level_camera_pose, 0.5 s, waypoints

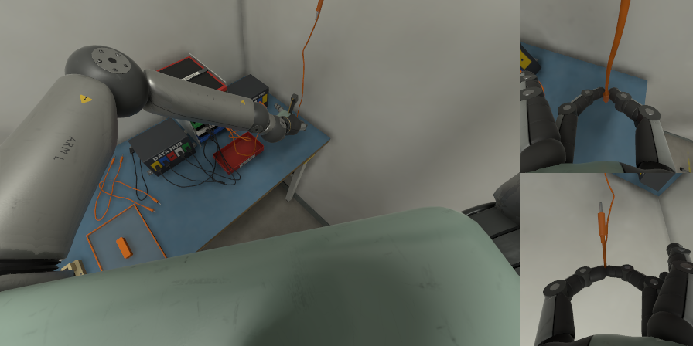R 129 110 497, 27 71 66, -93 0 38, 0, tips 0 -9 130, 23 88 140, 0 6 132, -23 88 140. L 142 536 522, 45 57 69, 84 -1 -55, 2, tips 0 11 144, 23 -98 134, 0 -9 146, -23 -99 132. Base. Camera 659, 0 88 48, 100 0 0
R532527374527571566407500538000t500500500i500500500m500500500r500500500 L535634381545557569584499445002t500500500i500500500m500500500r500500500 B500500500

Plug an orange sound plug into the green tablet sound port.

R532527374527570566407500538000t500503498i500499501m500494496r500499500 L535634381545557569584499445000t500498501i500495495m500503501r500496496
